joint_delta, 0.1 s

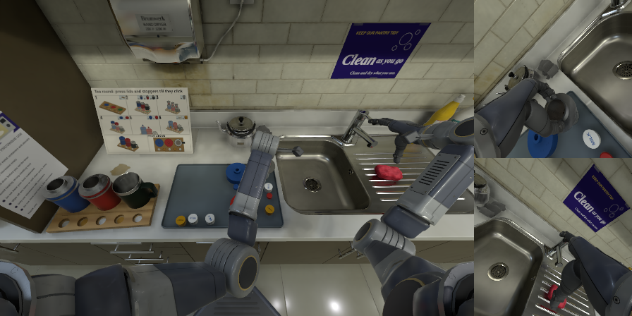R joints 41 47 3 84 30 -92 -33, 540 -485 223, 21 0 -98, 98 1 21, 96, tips -12 -11 117, 26 138 102, 4 140 113, -16 134 108, -36 121 88. L joints -58 52 43 63 -40 -67 11, 576 -113 93, 0 0 -100, -99 17 0, 47, tips 15 -13 124, 24 -75 125, 7 -74 125, -10 -40 62, -21 -40 56. Torso joints 692. Base. Head 0 49. Camera 112 -3 650, 66 0 -75, 0 -100 0

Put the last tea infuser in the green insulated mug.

Ri500501499m499500500r500499500l500500500 L500500500500500500500485t501482497i499511498m500509498r500500497l501499499 B500500500
